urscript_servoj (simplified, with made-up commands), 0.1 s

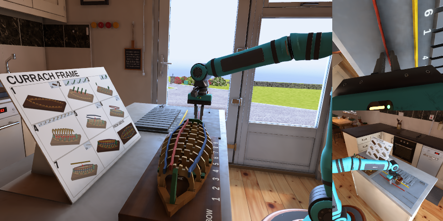R joints 25 -1 109 0 72 70, 579 -242 23, 0 0 -100, 100 -9 0, 15. Camera 573 828 309, 15 -96 -23, -99 -16 3
servoj([0.4386, -0.0213, 1.8982, 0.0038, 1.2623, 1.2204])
rq_move(221)

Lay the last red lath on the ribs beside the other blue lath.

servoj([0.4394, -0.0205, 1.8979, 0.0041, 1.2631, 1.2195])
rq_move(255)
